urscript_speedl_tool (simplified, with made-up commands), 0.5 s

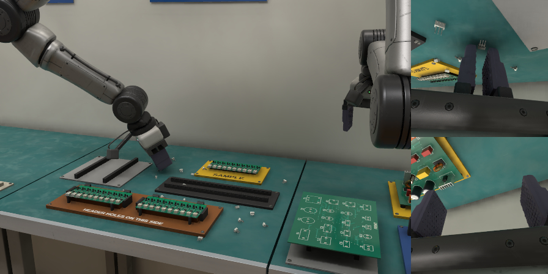R 364 234 869, 8 99 11, -83 0 56, 94. L -109 362 999, 40 90 16, -37 0 93, 12. Base. Camera 1186, 0 28 96, 100 0 0

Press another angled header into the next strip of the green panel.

right: speedl(in_tool([0.000, 0.000, 0.000, 0.00, 0.00, 0.00]), a=5)
right: rq_move(0)
left: speedl(in_tool([0.002, 0.001, 0.004, 0.00, 0.00, 0.00]), a=5)
left: rq_move(229)
set_base([0.000, 0.000, 0.000])
